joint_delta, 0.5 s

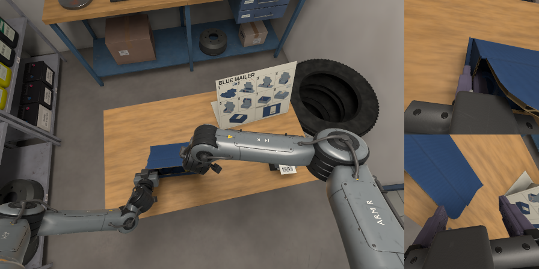R joints 68 9 -99 98 -65 -44 91, 415 73 286, 37 19 -91, 92 -22 33, 90. L joints 20 44 -100 93 58 -48 64, 371 266 123, 75 16 -64, 22 -98 1, 6. Torso joints 750. Base. Camera 216 6 998, 36 4 -93, 11 -99 0

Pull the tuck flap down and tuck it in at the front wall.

R505284460216457631274500 L500501501500496500503494 B500500500
